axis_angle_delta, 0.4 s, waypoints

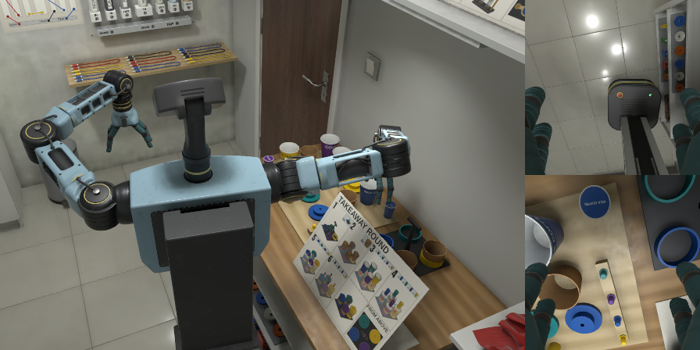R 306 -641 167, -1 0 -100, -100 8 1, 110, tips 19 -64 131, 19 63 131, -19 63 131, -19 -63 131. L 524 181 329, 0 0 -100, 0 -100 0, 112, tips 19 66 131, 19 -66 131, -19 -66 131, -19 66 131. Base. Camera -847 67 1207, 77 -19 -61, -23 -97 2

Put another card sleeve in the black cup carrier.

right position: 10.0 6.0 -6.6; rotation: -0.01 -0.03 1.00 14.5; gripper: 11.0; index: 0.0 0.0 0.1; ring: 0.0 0.0 0.0
left position: 0.0 0.0 0.0
